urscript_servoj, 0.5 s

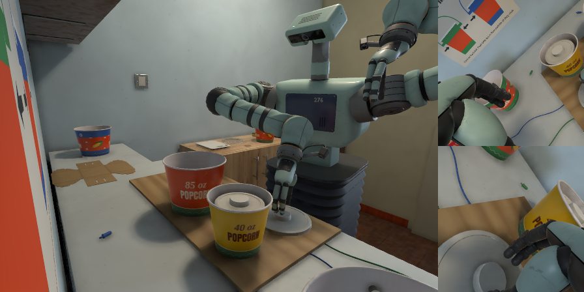R joints 95 17 -86 96 76 -93 124, 451 118 50, 0 0 -100, 98 20 0, 42, tips 13 12 104, 18 67 106, 4 67 105. L joints 117 105 -68 140 131 -100 95, 351 257 320, 0 0 -100, -100 0 0, 81, tips 13 10 103, 18 -89 104, 3 -90 105. Torso joints 241. Camera 951 387 327, -69 -69 -23, -71 71 1
servoj([1.6655, 0.2900, -1.5069, 1.6759, 1.3287, -1.6304, 2.1652]) # right
rq_move(121) # right
set_thumb([0.013, 0.012, 0.104]) # right
set_index([0.018, 0.067, 0.106]) # right
set_middle([0.004, 0.067, 0.105]) # right
servoj([2.0414, 1.8334, -1.1840, 2.4410, 2.2791, -1.7483, 1.6535]) # left
rq_move(0) # left
set_thumb([0.013, 0.010, 0.103]) # left
set_index([0.018, -0.089, 0.104]) # left
set_middle([0.003, -0.090, 0.105]) # left
set_torso([0.241])

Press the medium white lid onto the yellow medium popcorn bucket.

servoj([1.6362, 0.2745, -1.5248, 1.6560, 1.2878, -1.6111, 2.1626]) # right
rq_move(120) # right
